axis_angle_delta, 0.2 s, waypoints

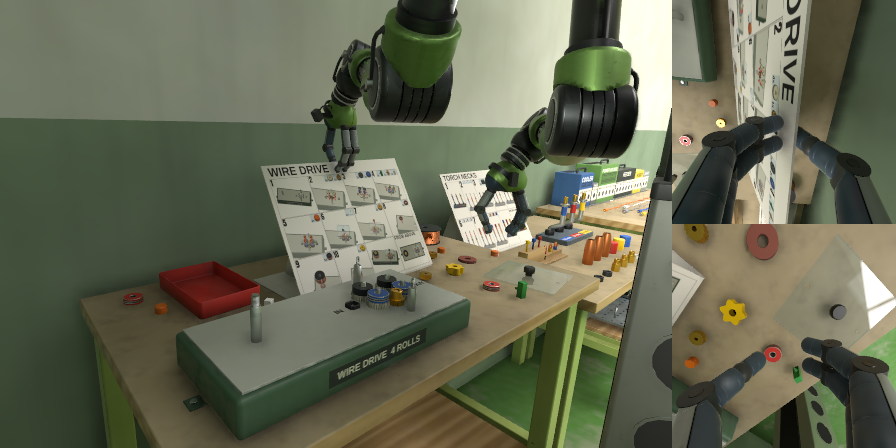R 211 -371 129, 0 1 -100, -77 -63 0, 35, tips 0 -27 145, 12 26 146, -12 25 147. L 543 -181 257, 0 0 -100, 98 -21 0, 4, tips 0 13 146, 12 -9 146, -12 -8 145. Base. Camera -65 609 360, 59 -77 -24, -79 -62 3

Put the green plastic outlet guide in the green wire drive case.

right position: -1.9 1.7 -1.2; rotation: -0.04 0.00 -1.00 11.0; gripper: 2.6; thumb: 0.0 0.6 -0.1; index: 0.0 -0.5 -0.1; middle: 0.0 -0.6 -0.1
left position: 0.0 0.0 0.3; rotation: -0.25 -0.96 -0.14 0.1; gripper: 1.6; thumb: 0.0 0.7 -0.1; index: 0.0 -0.9 0.0; middle: 0.0 -0.9 0.0
